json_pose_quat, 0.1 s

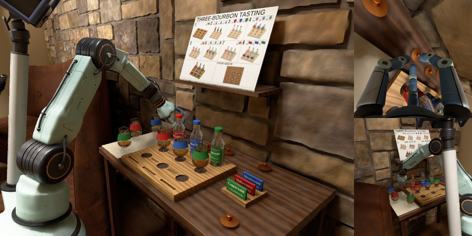R 603 149 92, 61 -17 -77, 18 -92 34, 20, tips 0 -15 147, 20 12 147, -13 8 146. Base. Camera -148 -772 486, 60 75 -29, 78 -63 -1
{"arm": {"position": [0.603, 0.149, 0.092], "rotation": [0.138, 0.931, 0.143, 0.306], "gripper": 0.020, "thumb": [0.000, -0.015, 0.147], "index": [0.020, 0.012, 0.147], "middle": [-0.013, 0.008, 0.146]}, "base": [0.000, 0.000, 0.000]}

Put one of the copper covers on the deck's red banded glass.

{"arm": {"rotation": [0.138, 0.932, 0.143, 0.305], "thumb": [0.000, -0.017, 0.147], "index": [0.019, 0.011, 0.147], "middle": [-0.015, 0.009, 0.147]}}
